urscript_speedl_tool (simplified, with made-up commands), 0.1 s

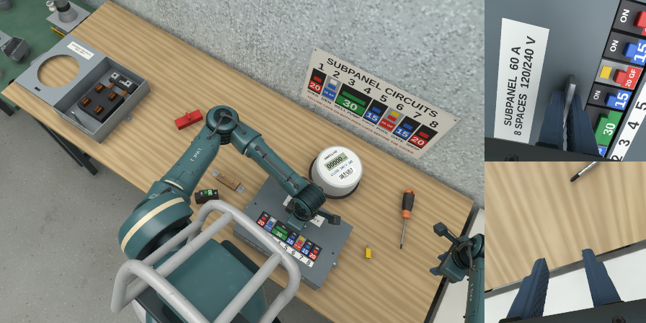R 554 1020 160, 0 100 1, 65 -1 76, 36. L 175 1057 289, 0 100 0, -56 0 -83, 6. Base. Camera 1977, 1 91 42, 100 -1 0

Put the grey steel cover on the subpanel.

right: speedl(in_tool([0.000, 0.000, 0.000, 0.00, 0.00, 0.00]), a=5)
right: rq_move(171)
left: speedl(in_tool([-0.001, -0.003, 0.029, 0.00, 0.00, 0.00]), a=5)
left: rq_move(254)
set_base([0.000, 0.000, 0.00])
